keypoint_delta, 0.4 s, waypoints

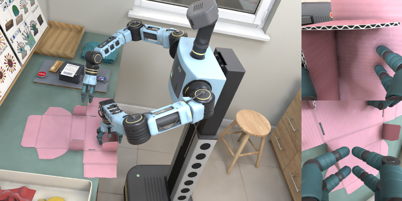R -150 1032 1157, -4 85 -52, -4 -52 -85, 2, tips 18 -11 129, 19 8 128, -19 8 128, -19 -9 128. L -5 1136 1003, 14 99 2, -98 14 -13, 77, tips 19 47 131, 19 -46 131, -19 -47 131, -19 48 131. Base. Camera 1960, 11 64 76, 98 -18 0

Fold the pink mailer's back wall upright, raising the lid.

R411573519466447431459410430t500494502i500508503m500507503r500493503 L497510499498501499510495501t500506500i500501500m500502501r500501500 B500500500
